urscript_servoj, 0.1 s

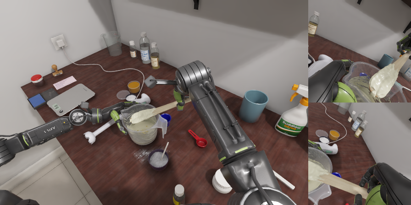R joints 105 88 -88 107 84 -71 22, 446 -443 196, 0 3 -100, 100 -2 0, 8, tips 17 31 107, 18 62 108, 7 46 63, -10 43 56, -22 42 51. L joints 57 0 -71 69 -86 22 -153, 477 -267 90, -38 -85 -38, -88 45 -13, 96, tips 15 20 118, 21 -118 117, 4 -115 120, -13 -111 119, -29 -109 99. Torso joints 303. Camera -7 -397 648, 72 6 -69, 1 -100 -8
servoj([1.8293, 1.5428, -1.5313, 1.8759, 1.4609, -1.2335, 0.3816]) # right
rq_move(235) # right
set_thumb([0.017, 0.031, 0.107]) # right
set_index([0.018, 0.062, 0.108]) # right
set_middle([0.007, 0.046, 0.063]) # right
set_ring([-0.010, 0.043, 0.056]) # right
set_little([-0.022, 0.042, 0.051]) # right
servoj([0.9922, 0.0070, -1.2372, 1.2063, -1.4924, 0.3779, -2.6683]) # left
rq_move(0) # left
set_thumb([0.015, 0.020, 0.118]) # left
set_index([0.021, -0.118, 0.117]) # left
set_middle([0.004, -0.115, 0.120]) # left
set_ring([-0.013, -0.111, 0.119]) # left
set_little([-0.029, -0.109, 0.099]) # left
set_torso([0.303])

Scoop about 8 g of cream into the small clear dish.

servoj([1.8326, 1.5686, -1.5114, 1.7784, 1.6055, -1.2105, 0.2899]) # right
rq_move(255) # right
set_thumb([0.016, 0.037, 0.102]) # right
set_index([0.019, 0.055, 0.106]) # right
set_ring([-0.010, 0.043, 0.055]) # right
servoj([0.9910, 0.0074, -1.2365, 1.2072, -1.4923, 0.3766, -2.6721]) # left
set_thumb([0.015, 0.018, 0.119]) # left
set_index([0.021, -0.112, 0.120]) # left
set_little([-0.029, -0.109, 0.100]) # left
